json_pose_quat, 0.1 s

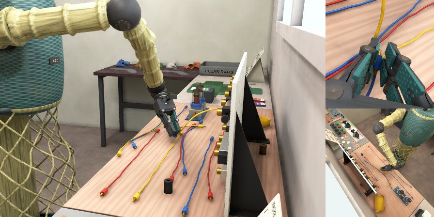R 665 156 57, 54 -46 -71, -66 -76 -1, 13. Camera 1090 -1113 527, -34 90 -27, 94 35 0
{"arm": {"position": [0.665, 0.156, 0.057], "rotation": [0.129, 0.865, -0.325, 0.361], "gripper": 0.013}}

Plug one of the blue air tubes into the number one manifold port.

{"arm": {"position": [0.681, 0.118, 0.062], "rotation": [0.100, 0.888, -0.256, 0.370], "gripper": 0.000}}
